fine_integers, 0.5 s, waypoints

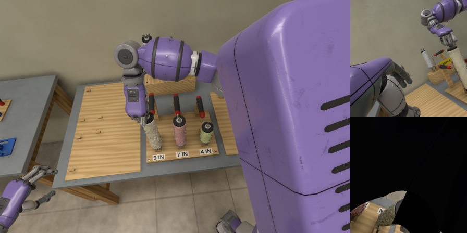R 543 -19 324, 13 -13 -98, -71 68 -19, 7, tips 17 31 106, 18 63 108, 6 43 74, -10 41 65. L 550 335 311, 27 -53 -81, -58 58 -57, 51, tips 15 -14 124, 24 -80 125, 6 -79 125, -10 -40 66. Base. Camera 182 115 861, 44 -32 -84, -66 -75 -6
54337,-1884,32353,-11924,28195,-2701,661,1742,3147,10613,1786,6292,10791,645,4324,7421,-1039,4074,6547,55015,33542,31140,-10349,27300,-9530,5063,1507,-1385,12431,2383,-7952,12524,596,-7943,12528,-1004,-4027,6598,0,0,0

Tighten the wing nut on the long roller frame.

54174,-2357,32260,2684,31243,-2846,661,1730,3146,10606,1782,6296,10787,642,4325,7430,-1040,4073,6555,54987,33449,31225,-10342,27300,-9510,5066,1511,-1390,12432,2382,-7955,12523,594,-7939,12528,-1003,-4027,6606,-5,-14,0
